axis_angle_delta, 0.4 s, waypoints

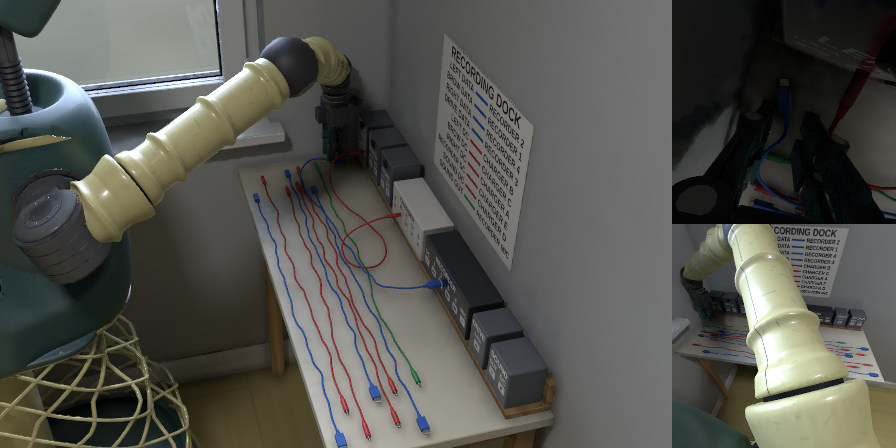R 785 295 808, -1 1 -100, -6 -100 -1, 27. Base. Camera 76 -1419 1904, 31 75 -59, 92 -38 0

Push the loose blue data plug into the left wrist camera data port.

position: 0.4 0.0 -0.1; rotation: -0.04 -0.09 0.99 3.9
base: 0.0 0.0 0.0
